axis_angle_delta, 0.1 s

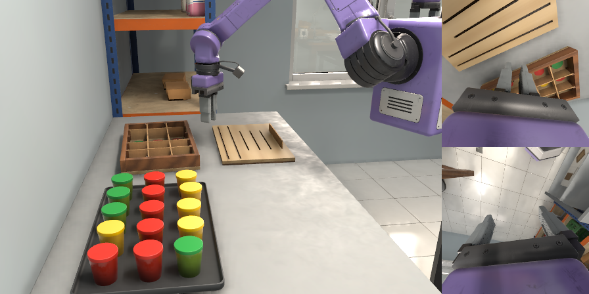R 383 -398 301, 0 0 -100, 0 100 0, 94. L 452 441 100, 0 0 -100, -49 87 0, 20. Base. Camera -525 1014 425, 79 -50 -35, -53 -85 -1

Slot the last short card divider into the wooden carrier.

right position: 0.0 0.0 0.0
left position: -1.3 -4.4 0.0; rotation: -0.01 0.06 -1.00 12.5
base: 0.0 0.0 0.0
